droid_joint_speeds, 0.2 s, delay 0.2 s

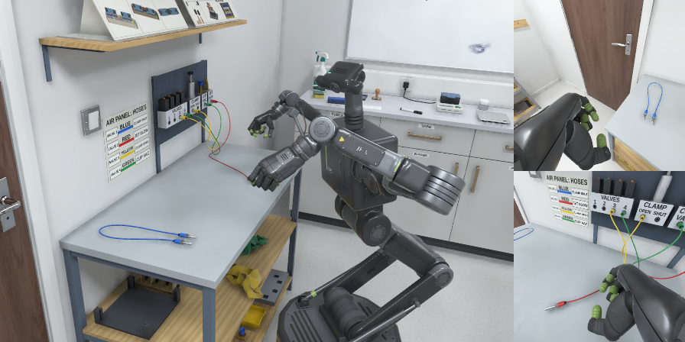R joints 130 137 -83 134 100 -79 37, 251 -443 155, 23 46 -86, 89 -46 0, 14, tips 17 27 107, 17 67 108, 6 44 74, -10 40 66, -22 39 60. L joints -12 107 53 120 95 -68 78, 460 278 284, 18 -45 -88, -93 -36 0, 13, tips 17 -27 106, 17 -67 107, 6 -44 74, -10 -40 66, -22 -39 59. Torso joints 182. Base. Camera 795 1325 792, -27 -88 -39, -96 27 4

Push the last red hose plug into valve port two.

[0.11, -0.43, -0.98, -0.17, 0.15, 0.39, -0.90, 0.85, 0.000, 0.000, 0.000, 0.000, 0.000, 0.000, 0.000, 0.000, 0.000, 0.000, 0.000, 0.000, 0.000, 0.000, 0.000, -0.01, 0.00, 0.00, 0.00, -0.01, 0.01, 0.00, 0.86, 0.000, 0.000, 0.000, 0.000, 0.000, 0.000, 0.000, 0.000, 0.000, 0.000, 0.000, 0.000, 0.000, 0.000, 0.000, 0.002, 0.000, 0.000, 0.00]
